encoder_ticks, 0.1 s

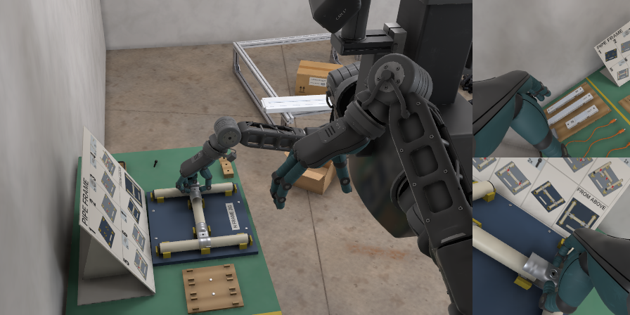R joints -19 28 15 119 34 -67 1, 428 -387 799, -1 5 -100, 100 3 0, 14, tips 17 26 107, 17 66 108, 6 45 63, -10 42 56. L joints 120 71 -56 135 108 -110 66, 293 245 1296, 0 0 -100, -100 0 0, 96, tips 15 12 123, 21 -106 124, 4 -106 125, -13 -107 122. Torso joints 339. Base. Camera 544 908 1848, -15 -80 -58, -99 17 2
1834,2370,2219,3405,2438,1286,2058,14,17,26,107,17,66,108,6,45,63,-10,42,56,3409,2861,1414,3586,3281,792,2803,96,15,12,123,21,-106,124,4,-106,125,-13,-107,122,339,0,0,2048

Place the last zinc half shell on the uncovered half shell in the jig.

1828,2363,2215,3397,2431,1307,2051,0,18,29,105,18,60,106,6,45,63,-10,42,56,3410,2861,1414,3586,3281,792,2804,96,15,12,123,21,-106,124,4,-106,125,-13,-107,122,339,0,0,2048
